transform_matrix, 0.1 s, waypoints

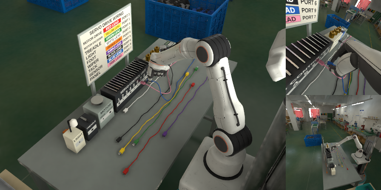R 638 -338 101, 24 5 -97, 22 -98 1, 1, tips 22 50 175, 24 81 177, 9 64 90, -15 61 80, -31 59 72. Base. Camera 8 720 1095, 40 -62 -67, -84 -54 -1
matrix: 0.947 0.217 0.238 0.638 0.212 -0.976 0.047 -0.338 0.242 0.006 -0.970 0.101; gripper: 0.001; thumb: 0.022 0.050 0.175; index: 0.024 0.081 0.177; middle: 0.009 0.064 0.090; ring: -0.015 0.061 0.080; little: -0.031 0.059 0.072
base: 0.000 0.000 0.000

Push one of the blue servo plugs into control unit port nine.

matrix: 0.966 0.025 0.258 0.651 0.023 -1.000 0.009 -0.394 0.259 -0.003 -0.966 0.090; gripper: 0.000; thumb: 0.023 0.065 0.170; index: 0.026 0.067 0.171; middle: 0.009 0.064 0.089; ring: -0.015 0.061 0.079; little: -0.030 0.059 0.073
base: 0.000 0.000 -0.001
